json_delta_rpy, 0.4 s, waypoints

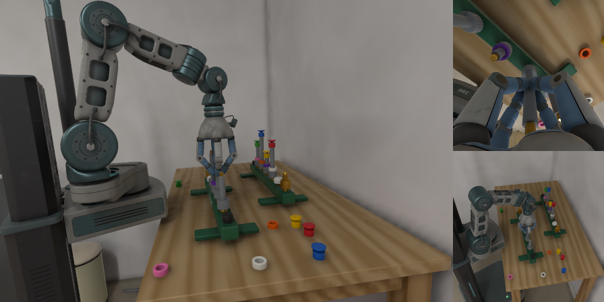R 297 -160 976, 0 0 -100, -41 -91 0, 10, tips 0 -12 156, 14 0 156, 0 17 156, -14 0 156. Base. Camera -65 -806 1150, 52 84 -16, 85 -53 -6

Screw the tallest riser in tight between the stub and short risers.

{"arm": {"position": {"x": -0.9, "y": -3.1, "z": -0.2}, "rotation": {"roll": 0.1, "pitch": 0.0, "yaw": -50.8}, "grip": 0.00, "thumb": {"thumb_x": 0.0, "thumb_y": 20.0, "thumb_z": -13.0}, "index": {"index_x": -33.0, "index_y": 2.0, "index_z": -25.0}, "middle": {"middle_x": 0.0, "middle_y": -34.0, "middle_z": -25.0}, "ring": {"ring_x": 33.0, "ring_y": 2.0, "ring_z": -25.0}}, "base": {"forward": -0.1, "left": 0.0, "turn_left": 0.0}}
